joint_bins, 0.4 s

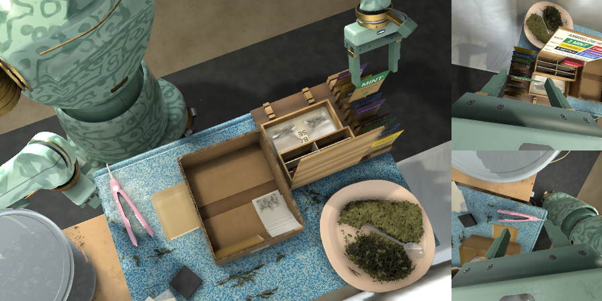R joints 120 64 -78 135 -114 129 -67, 393 -251 214, -6 0 -100, -100 -8 5, 72. L joints 102 61 -62 91 114 -97 34, 662 357 236, 47 -21 -85, -41 -91 0, 79. Torso joints 138. Base. Camera 795 -219 1147, -25 23 -94, 72 69 -2

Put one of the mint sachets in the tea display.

128 128 128 128 128 128 128 168 139 85 118 115 114 122 158 177 128 128 128 128
